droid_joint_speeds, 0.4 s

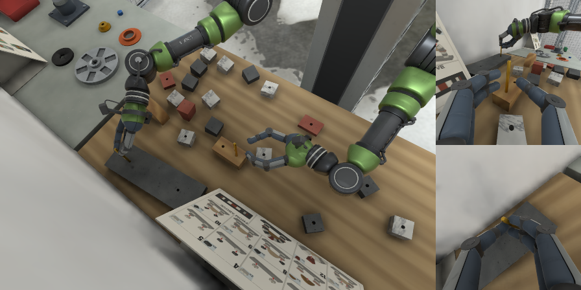R joints 16 5 88 -112 53 -117, 669 -281 103, 75 -3 -66, -35 -87 -36, 0, tips 0 -8 145, 12 9 147, -12 6 145. L joints 1 -10 85 84 -96 -13, 435 2 95, 55 -83 -9, -83 -55 0, 25, tips 0 22 146, 12 -21 147, -12 -21 147. Torso joints 726. Base. Camera 649 176 739, -23 -36 -91, -66 74 -13

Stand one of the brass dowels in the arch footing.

[0.00, 0.00, -0.01, 0.00, -0.01, 0.00, 0.98, 0.000, -0.012, 0.002, 0.000, 0.016, 0.004, 0.000, 0.007, 0.000, 0.00, 0.00, 0.00, 0.00, 0.00, 0.00, 0.80, 0.000, 0.000, 0.000, 0.000, 0.000, 0.000, 0.000, 0.000, 0.000, 0.000, 0.000, 0.000, 0.000]
